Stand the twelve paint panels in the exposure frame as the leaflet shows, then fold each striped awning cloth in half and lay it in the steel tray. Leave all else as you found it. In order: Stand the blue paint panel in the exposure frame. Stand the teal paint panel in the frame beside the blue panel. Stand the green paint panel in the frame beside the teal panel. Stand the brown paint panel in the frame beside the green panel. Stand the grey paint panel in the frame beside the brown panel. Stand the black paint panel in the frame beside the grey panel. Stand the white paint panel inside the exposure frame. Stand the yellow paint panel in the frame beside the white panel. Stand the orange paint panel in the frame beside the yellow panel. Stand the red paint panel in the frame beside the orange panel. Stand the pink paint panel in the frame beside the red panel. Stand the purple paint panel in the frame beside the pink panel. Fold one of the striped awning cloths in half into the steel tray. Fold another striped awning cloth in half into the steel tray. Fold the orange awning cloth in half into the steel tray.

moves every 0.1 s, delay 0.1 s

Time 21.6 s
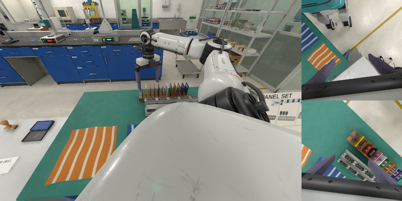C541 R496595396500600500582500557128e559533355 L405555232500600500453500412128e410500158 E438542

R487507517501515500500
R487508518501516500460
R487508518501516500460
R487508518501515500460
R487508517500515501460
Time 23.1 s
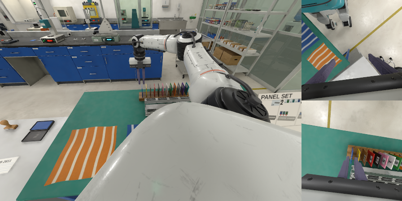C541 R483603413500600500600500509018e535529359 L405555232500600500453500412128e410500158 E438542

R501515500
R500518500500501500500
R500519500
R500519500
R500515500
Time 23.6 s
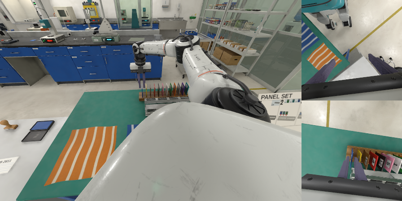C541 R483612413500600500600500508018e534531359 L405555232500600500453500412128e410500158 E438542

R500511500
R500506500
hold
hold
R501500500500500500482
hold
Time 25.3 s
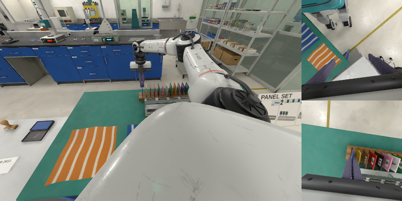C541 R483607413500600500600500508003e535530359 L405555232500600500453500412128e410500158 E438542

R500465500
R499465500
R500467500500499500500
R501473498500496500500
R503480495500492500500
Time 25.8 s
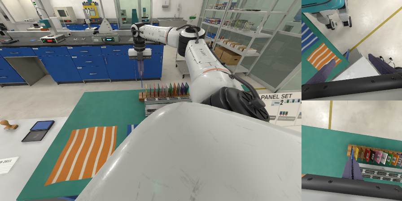C541 R484589413500600500600500509003e536525359 L405555232500600500453500412128e410500158 E438542

R505489492500487500500
R506496491500484500500
R507500490500483500500
R506500490499483500500
R506500490499482500500
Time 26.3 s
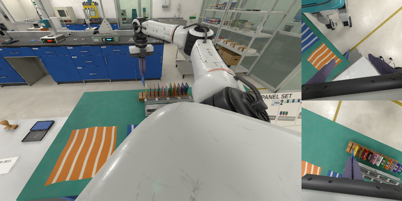C541 R486585408500600501593500536003e542524358 L405555232500600500453500412128e410500158 E438542

R506500490500482500500
R506500490500483500500
R506500490499483500500
R506500490499483500500
R506500490500483500500
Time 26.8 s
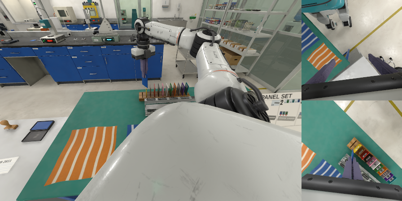C541 R490585403500600500576500565003e548527357 L405555232500600500453500412128e410500158 E438542

R507500490500483500500
R507499490500483500500
R506500490500484500500
R506500490499483500500
R506499490499483500500
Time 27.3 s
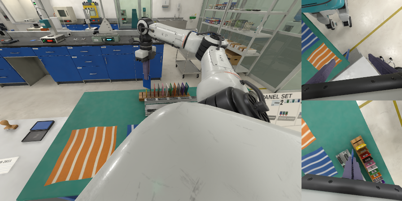C541 R493585397500600500552500586003e554530356 L405555232500600500453500412128e410500158 E438542

R506499490500483500500
R507500490500483500500
R507500490500483500500
R506500490500483500500
R506500490499483499500
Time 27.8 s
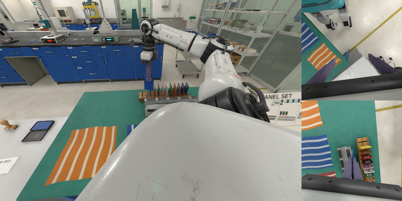C541 R497585392499600500521500598003e560533355 L405555232500600500453500412128e410500158 E438542

R506501490499483499500
R506503491500484500500
R505513493500488500500
R503523496500493500500
R501524499
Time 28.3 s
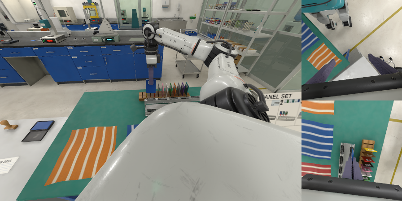C541 R500589387500600500493500600003e564536353 L405555232500600500453500412128e410500158 E438542

R500518500
R500509500
R500503500
hold
hold
hold
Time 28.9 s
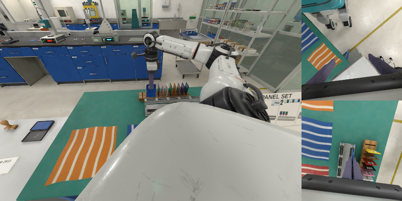C541 R500595387500600500492500600003e566538352 L405555232500600500453500412128e410500158 E438542

R500501499
R499503499
R500505500
R500506500
R500506499
R500505499
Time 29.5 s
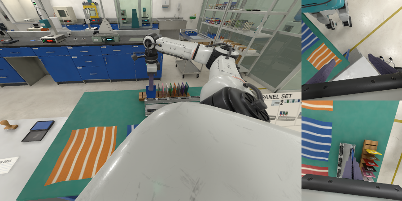C541 R500598387500600500492500600003e566538352 L405555232500600500453500412128e410500158 E438542

R500504500
R500505500
R500505500
R500505500
R500505500
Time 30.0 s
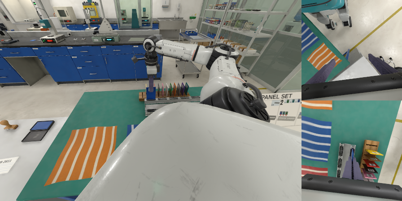C541 R500601387500600500492500600003e566538352 L405555232500600500453500412128e410500158 E438542

R500505500
R500505500
R500505500
R500505500
R500505500
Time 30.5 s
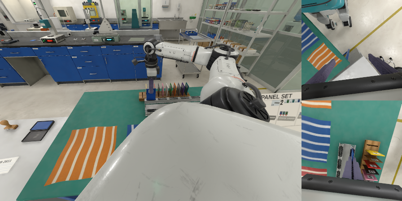C541 R500604387500600500492500600003e566538352 L405555232500600500453500412128e410500158 E438542

R500505500
R500506500
R500505500
R500504500
R500505500
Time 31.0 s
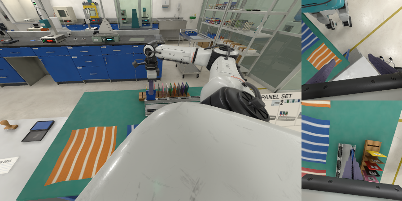C541 R500606387500600500492500600003e566539352 L405555232500600500453500412128e410500158 E438542

R500505500
R500504500
hold
R500500500
hold
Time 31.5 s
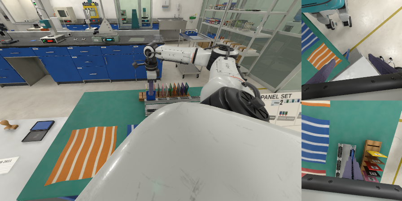C541 R500607387500600500492500600003e566538352 L405555232500600500453501412128e410500158 E438542

hold
hold
hold
hold
R500501500500500500515
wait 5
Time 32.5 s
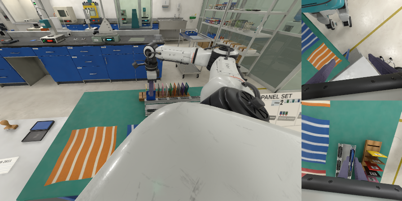C541 R500607387500600500492500600018e566539352 L405555232500600500453500412128e410500158 E438542

R500496500
R500489500
R500482500
R500477500500499500500
R500477500
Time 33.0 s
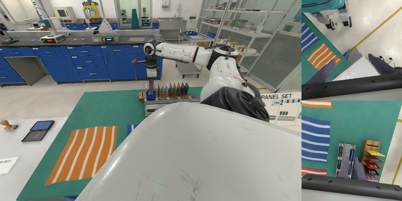C541 R500602387500600500492500600018e566538352 L405555232500600500453500412128e410500158 E438542

R500482500
R500489500
R500495500
hold
hold
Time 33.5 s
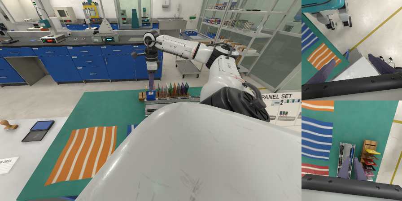C541 R500595387500600500491500600018e566538352 L405555232500600500453500412128e410500158 E438542

hold
R507501503500505500500
R515501507500510500500
R522500510500514500500
R526500512500517500500
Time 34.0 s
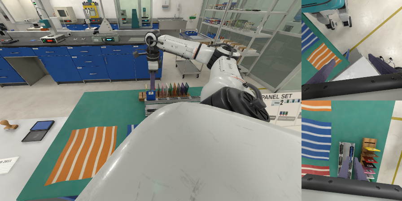C541 R503595388500600500499500600018e567538351 L405555232500600500453500412128e410500158 E438542

R527500513500518500500
R528500513500518500500
R528500513500518500500
R527500513500518500500
R527500513500518500500e506509495
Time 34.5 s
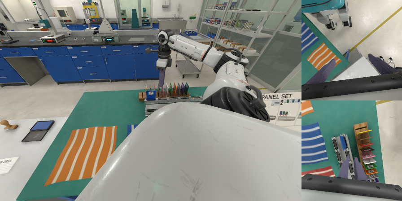C541 R518595395499600500532501595018e574542347 L405555232500600500453500412128e410500158 E438542

R527500513501518499500e506509495
R527500513501518499500
R528500513500518500500
R527500513500518500500
R527500513500518499500
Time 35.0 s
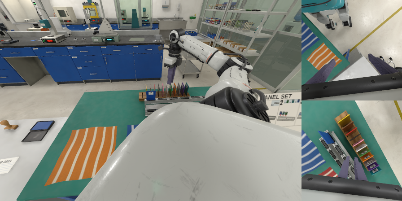C541 R533595403499600500562500578018e577546345 L405556232500600500453500412128e410500158 E438542

R527500513500518499500
R527500514500518500500
R528500514501518500500
R527500513501518499500
R527500513500518499500
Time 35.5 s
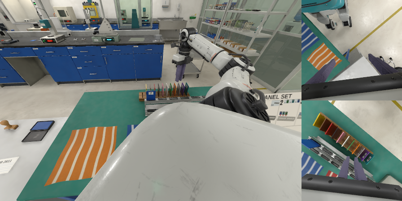C541 R548595410499600500585501552018e579546344 L405556232500600500453500412128e410500158 E438542

R527500514500518500500
R527500513501518500500e497500503
R527502512501517499500e496500504
R524509511500515499500e495499504
R519516510500513499500
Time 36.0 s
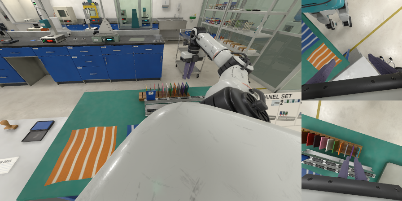C541 R563595417499600500598501520018e577544345 L405555232500600500453500411128e410500158 E438542

R511521506
R504522502501502500500
R501521500
R499519500
R499519500
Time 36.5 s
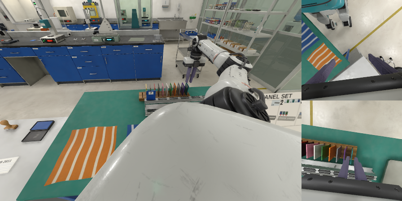C541 R568606420500600500600500508018e577545345 L405555232500600500453500412128e410500158 E438542

R500519500500500500500
R500518500
R500516500
R500510500
hold
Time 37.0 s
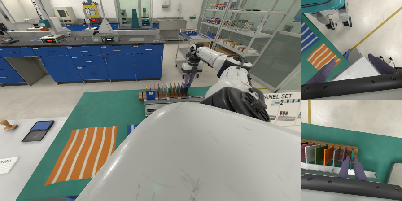C541 R568616420500600500600500508018e577545345 L405555232500600500453500412128e410500158 E438542

hold
hold
R500500500500500500482
hold
hold
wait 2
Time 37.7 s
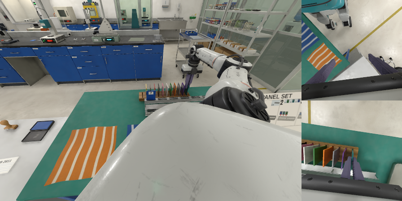C541 R568617420500600500600500508003e577546345 L405555232500600500453500412128e410500158 E438542

hold
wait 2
R500489500
R500476500e500500500
R500465500e498499502
R500458500
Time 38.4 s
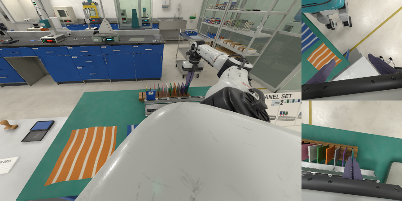C541 R568610420500600500600500508003e577546345 L405555232500600500453500412128e410500158 E438542

R500455500
R500455500
R499456500
R498458499499499499500
R494468496499494499500
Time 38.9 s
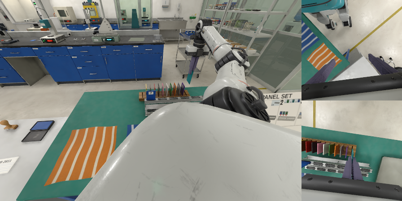C541 R568585420499600500600501508003e574541347 L405555232500600500453500412128e410500158 E438542

R488480492500489499500
R483490490500485499500
R481497488500483500500
R481501488499482501500
R481501487499482501500
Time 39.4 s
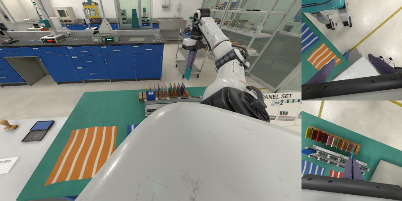C541 R560577415501600501595499532003e574540348 L405555232500600500453500412128e410500158 E438542

R480500487500482501500e508499496
R480500487500482500500
R481500488500482500500
R481500488499482501500
R481500488499482501500
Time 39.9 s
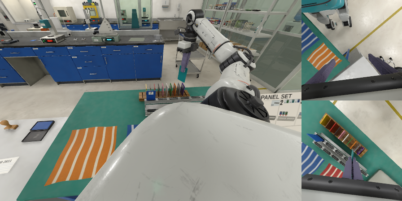C541 R550578408501600501578499563003e577541345 L405555232500600500453500412128e410500158 E438542

R480500487500482500500
R480499487500482500500e502496500
R481499488499483500500e502494499
R481500488499483500500e501494500
R480500488500482501500
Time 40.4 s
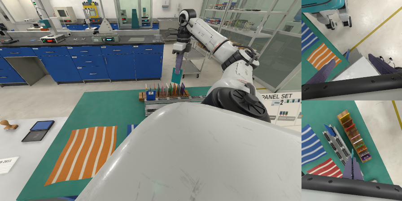C541 R539577401501600500552500585003e578539344 L405555232500600500453500412128e410500158 E438542

R480499488500482501500
R481499488500482500500
R480500488500482500500
R480500487499482500500
R481500487499482500500
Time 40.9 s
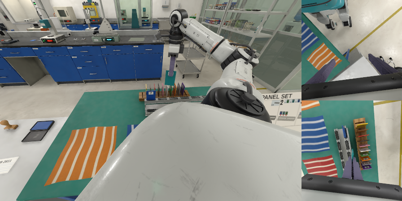C541 R528577394500600501520499598003e578538345 L405555232500600500453500412128e410500158 E438542

R482501488500483501500
R484509490500486501500
R487519492500489500500
R492531496500493500500
R498538499
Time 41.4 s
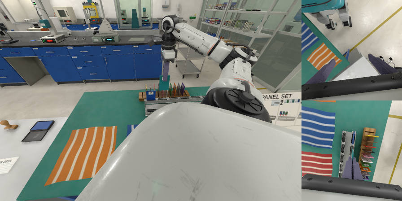C541 R519583389500600501492499600003e577538346 L405555232500600500453500412128e410500158 E438542

R501534500
R501525500e503503497
R500513500e500504498
hold
hold
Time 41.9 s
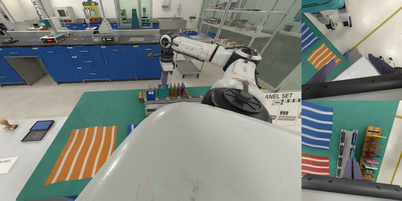C541 R519597389500600500492500600003e579538344 L405555232500600500453500412128e410500158 E438542

hold
hold
R500502500
R500504500
R500505500499500500500
R500505500
